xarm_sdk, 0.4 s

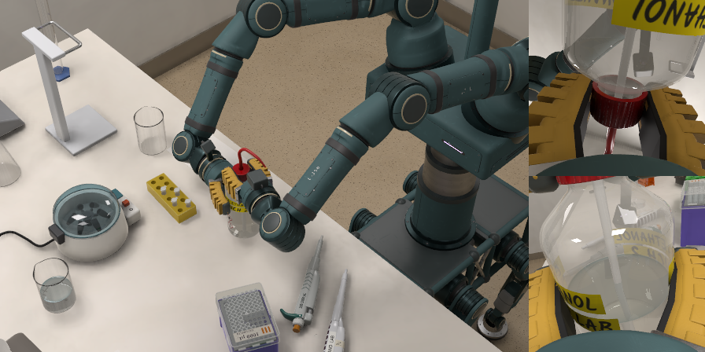R 658 -89 997, 7 100 0, 100 -7 0, 66. L 659 -89 1077, -29 -95 -9, 96 -29 0, 33. Camera 1452 915 2375, -45 -53 -72, -75 66 -2
right.set_servo_cartesian([658.1, -89.3, 996.8, 104.2, -89.8, 161.6])
right.set_gripper_position(646)
left.set_servo_cartesian([658.6, -88.9, 1077.3, 178.5, 85.0, 71.7])
left.set_gripper_position(324)

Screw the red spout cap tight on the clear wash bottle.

right.set_servo_cartesian([658.5, -89.0, 996.9, 116.9, -89.7, 149.0])
right.set_gripper_position(608)
left.set_servo_cartesian([658.6, -86.1, 1077.7, 180.0, 85.2, 76.7])
left.set_gripper_position(512)
